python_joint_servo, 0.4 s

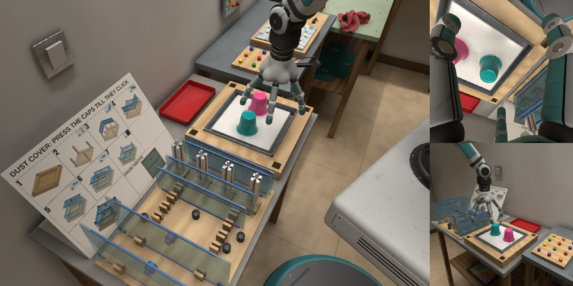R joints 6 26 118 0 36 -96, 517 -45 183, 0 0 -100, 0 100 0, 158, tips 0 -90 147, 85 -28 147, 53 73 147, -53 73 147, -85 -28 147. Torso joints 781. Base. Camera 67 549 777, 52 -43 -73, -63 -77 0
arm.servo_j([0.099, 0.446, 2.060, -0.002, 0.636, -1.668])
arm.gripper.move(0.158)
arm.move_thumb(0.000, -0.090, 0.147)
arm.move_index(0.085, -0.028, 0.147)
arm.move_middle(0.053, 0.073, 0.147)
arm.move_ring(-0.053, 0.073, 0.147)
arm.move_little(-0.085, -0.028, 0.147)
torso.move(0.781)
base.move(0.000, 0.000, 0.000)

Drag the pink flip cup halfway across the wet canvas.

base.move(0.039, -0.075, 0.222)
